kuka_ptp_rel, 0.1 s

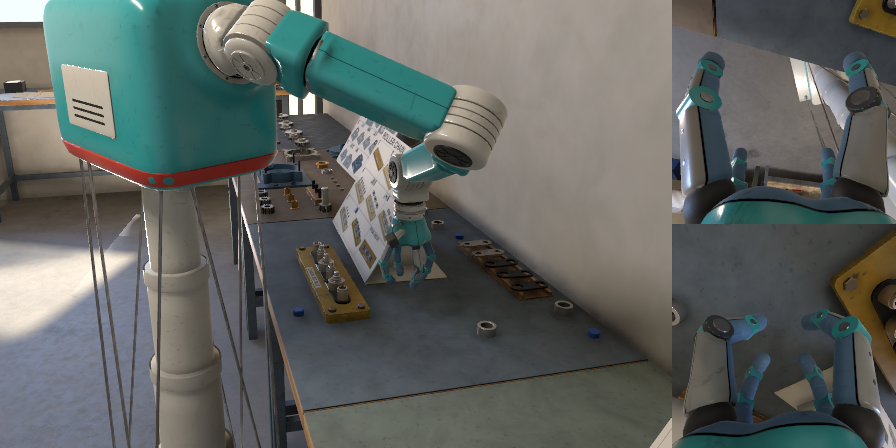R joints 39 63 -75 112 58 -67 -4, 329 -313 87, -1 0 -100, 41 91 -1, 48, tips 0 -31 123, 31 0 123, 0 31 123, -31 0 123. L joints 53 59 -68 129 -110 86 19, 324 228 222, -1 0 -100, 50 -87 -1, 126, tips 0 73 123, 73 0 123, 0 -73 123, -73 0 123. Torso joints 669. Base. Camera -523 -1038 597, 64 69 -34, 74 -68 -1

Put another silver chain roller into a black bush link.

R: PTP_REL {A1 -1.12, A2 1.18, A3 1.47, A4 -3.12, A5 1.93, A6 1.38, A7 2.35}
R: GRIP(47.8)
